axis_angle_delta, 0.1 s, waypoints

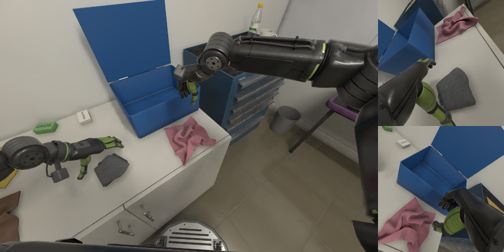R 531 30 239, 0 -1 -100, 77 64 0, 39, tips 15 20 124, 21 75 125, 4 74 125, -13 75 121, -27 77 110. L 339 343 74, 1 2 -100, -82 57 0, 96, tips 15 35 108, 21 -129 108, 4 -129 109, -12 -128 107, -29 -121 88. Base. Head 3 49. Camera 100 6 574, 66 3 -75, 5 -100 0

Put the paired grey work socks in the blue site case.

right position: 0.0 0.0 0.0; rotation: 0.58 -0.82 0.01 0.4; gripper: 3.9; thumb: 0.0 0.0 0.0; index: 0.0 -0.1 0.0; middle: 0.0 -0.1 0.0; ring: 0.0 0.0 0.0; little: 0.0 -0.1 0.0
left position: 0.1 -0.2 -2.7; rotation: -0.34 -0.72 0.61 0.3; gripper: 9.5; thumb: 0.0 -0.6 0.5; index: 0.0 0.8 0.6; middle: 0.0 0.7 0.6; ring: 0.0 0.7 0.5; little: 0.1 0.3 0.3
base: 0.0 0.0 0.0
head: -1.0 -0.3
